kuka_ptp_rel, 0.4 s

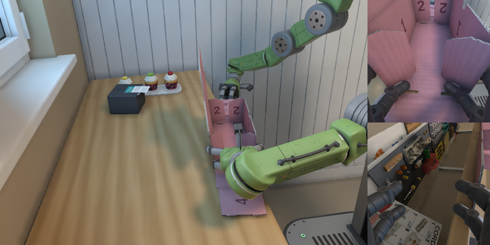R joints 60 17 24 26 106 -141 -73, 404 -383 743, 38 83 -41, 17 37 91, 69, tips 18 -42 147, 18 43 147, -18 43 147, -18 -42 147. L joints 14 6 30 51 116 -138 42, 492 77 831, -11 -91 -41, -99 12 0, 122, tips 18 73 147, 18 -65 146, -18 -35 148, -18 31 148. Torso joints 676. Base. Camera 685 813 1326, -8 -88 -46, -99 12 -6

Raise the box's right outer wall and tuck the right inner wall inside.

R: PTP_REL {A1 -0.12, A2 0.25, A3 -0.19, A4 -0.03, A5 -0.04, A6 0.15, A7 -0.02}
R: GRIP(69.3)
L: GRIP(107.0)
